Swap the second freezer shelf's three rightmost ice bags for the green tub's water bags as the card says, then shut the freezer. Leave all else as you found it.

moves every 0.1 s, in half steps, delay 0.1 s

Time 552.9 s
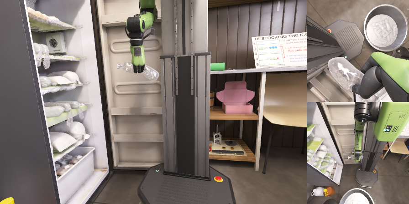C511 R481500475483558579514581443000t515534624i518550625m505546625r487551622e498422513

R442470521514452497500
R442470523516452495500
R440470523516452495500
R442470521518452496500
R442470521521454494500
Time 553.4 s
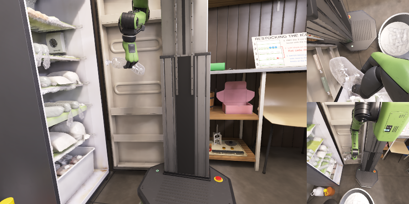C511 R465492480452549573538587467000t515534624i518549625m505546625r487551622e486419516

R442470523523456494500
R442470523523456494500
R444470521523456492500
R444470521525456492500
R444468521527458490500
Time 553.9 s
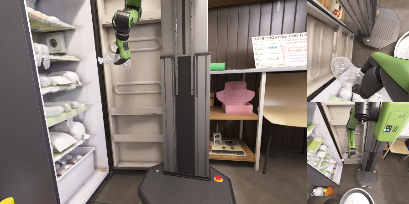C511 R451485485430540560549587499000t515534624i518549625m505546625r487551622e475415517

R444468521529460490500
R444468521531462491500
R444468521533462491500
R444466519533464489500
R444466519533464489500
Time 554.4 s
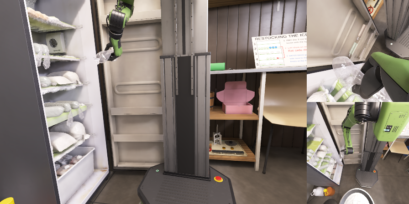C511 R434477490415532541549575544000t515534624i518549625m505546625r487551622e463409517

R444466519535466489500
R446466520537468489500
R446466518537470489500
R446466518539470487500
R446466518541472487500
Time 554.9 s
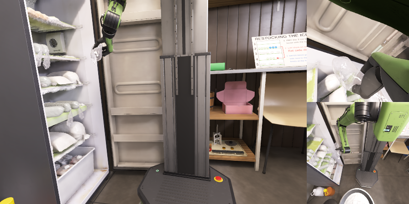C511 R419468494408531526539549578000t514534624i518549625m505546625r487551622e452402516

R447466516541474487500
R447464516541476487500
R448464516541476487500
R453466514539480487500
R461472513535484489500
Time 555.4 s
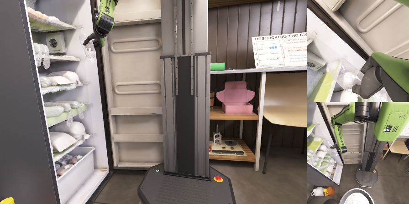C511 R407461497407533519525517595000t514534624i518549625m505546625r487551622e442395513

R477482508521490494500
R492490501508496499500
hold
hold
hold
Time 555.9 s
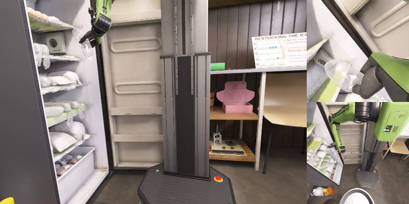C511 R404459498407533518521507598000t514534624i518549625m505547625r487551622e440393512

R502500500
hold
hold
hold
hold
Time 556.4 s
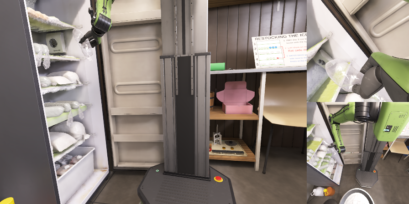C511 R404459498407533518521507598000t514534623i518549625m505547625r487551622e440393512

hold
hold
E492496
E470485
E443471
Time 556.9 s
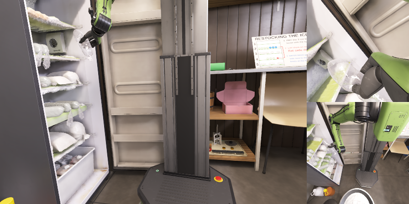C511 R404459498407533518521507597000t515535623i518550625m505546625r487551622e440393512

E426463
E432467
hold
hold
hold
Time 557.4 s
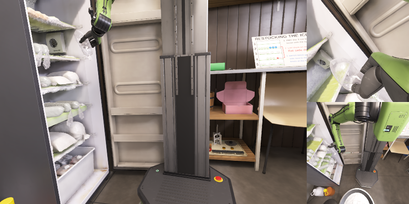C511 R404459498407533518521507597000t517535623i518551625m505546625r488550622e440393512

hold
hold
hold
hold
hold
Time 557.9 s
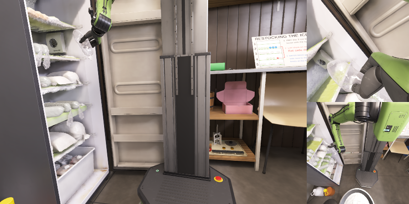C511 R404459498407533518521507597000t516535623i518550625m505546625r488550622e440393512

hold
hold
hold
hold
hold
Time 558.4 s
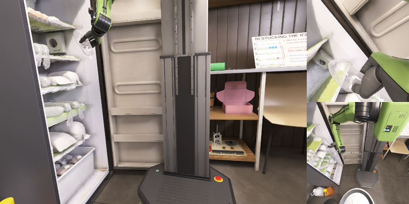C511 R404459498407533518521507597000t516535623i518550625m505546625r488550622e440393512

hold
hold
hold
hold
hold
R473498509505496503500
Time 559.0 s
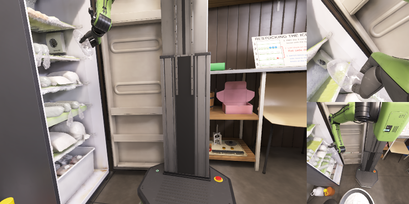C511 R404459498407533518521507597000t516535623i518550625m505546625r488550622e440393512

R442496517509490504500
R423496521512488505500
R421496522510488506500
R427498522509492504500
R435498520509492502500
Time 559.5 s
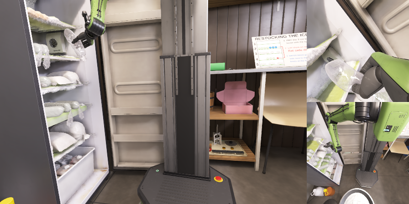C511 R385458503405528512512499599000t516535623i518550625m505546625r488550622e433387508

R441498519506494500500
R440496517506494500500
R439498520506496500500
R436498518504496499500
R436500518504496499500
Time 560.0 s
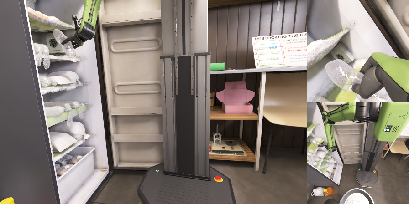C511 R370457507404526509508494599000t516535623i518550625m505546625r488550622e430386505

R441500519503498497500
R449500517503498497500
R456502513503498495500
R459504510501500496500
R460506512500500494500
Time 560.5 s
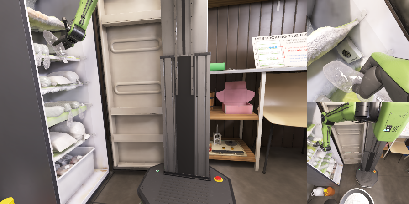C511 R354458511405529508506490599000t515535623i518550625m505547625r488550622e429388502

R460506512500500494500
R460506512500500494500
R464506511499502494500
R469506510499502494500
R473506509
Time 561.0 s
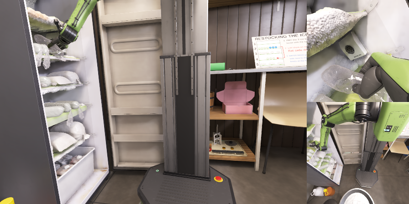C511 R345460514406534509506490599000t515536623i518551625m505547626r488549621e429392500

R475504506499500496500
R475504506497502497500r500498499
R475504506497502497500
R475504506
R477504506499500496500
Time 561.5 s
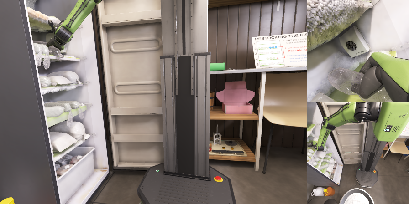C511 R338462516408538509506492599000t516534624i518551626m505546625r488548621e429396497

hold
R497498503
hold
hold
hold
